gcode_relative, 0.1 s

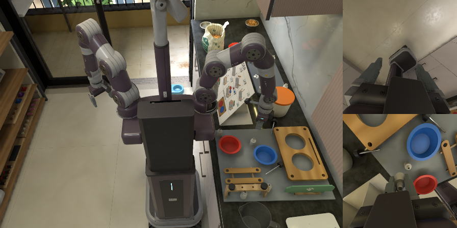R 3 -465 144, 0 0 -100, -91 41 0, 27. L 238 369 143, 0 0 -100, 64 -77 0, 94. Base. Camera -827 -27 1260, 64 1 -77, -4 -100 -4

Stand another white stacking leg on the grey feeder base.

T1 G91 G1 X6.4 Y-13.7 Z16.2 A0.0 B0.0 C0.0 S0.0
